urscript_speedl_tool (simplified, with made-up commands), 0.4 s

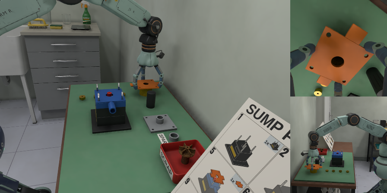R 26 369 880, 0 100 1, 26 1 -97, 102, tips 0 -55 147, 53 29 147, -54 30 147. Base. Camera 435, 3 45 90, 100 -6 0

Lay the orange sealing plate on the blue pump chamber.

speedl(in_tool([0.000, 0.000, -0.010, 0.00, 0.00, 0.00]), a=5)
rq_move(98)
set_thumb([0.000, 0.000, 0.000])
set_index([-0.001, 0.004, -0.002])
set_middle([0.000, 0.000, 0.000])
set_base([0.000, 0.000, 0.000])
